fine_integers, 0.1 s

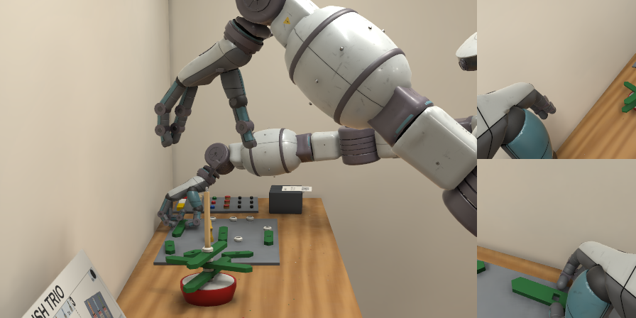R 1065 -168 13, -12 35 -93, 95 32 0, 13, tips 24 34 133, 26 80 135, 9 54 93. L 575 644 422, 0 0 -100, -100 0 0, 119, tips 21 14 152, 30 -130 154, 6 -130 154. Base. Camera 59 1730 585, 39 -91 -17, -92 -39 -1
106459,-16788,1333,-16489,-22870,-3153,1311,2428,3366,13324,2628,8015,13506,878,5418,9287,57516,64376,42189,-22218,22208,-37,11900,2136,1350,15194,2989,-12959,15360,574,-13011,15448,0,0,0

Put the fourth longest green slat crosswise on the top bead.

106351,-16539,815,-16638,-22830,-3274,886,2424,3628,13322,2622,7509,13506,798,5452,9274,57483,64342,42222,-22216,22202,-9,11900,2136,1350,15194,2989,-12959,15360,574,-13011,15448,-6,-7,0
